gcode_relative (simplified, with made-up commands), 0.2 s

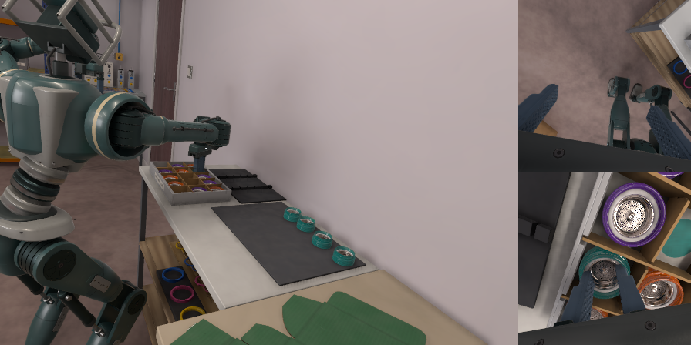R 561 -123 38, 0 0 -100, -100 -1 0, 28. L 358 302 301, 0 0 -100, 0 -100 0, 110. Base. Camera -597 -900 499, 88 37 -30, 43 -89 15

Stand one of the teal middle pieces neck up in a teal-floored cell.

T1 G91 G1 X0.0 Y-0.3 Z-1.2 A0.0 B0.0 C0.0 S33.9
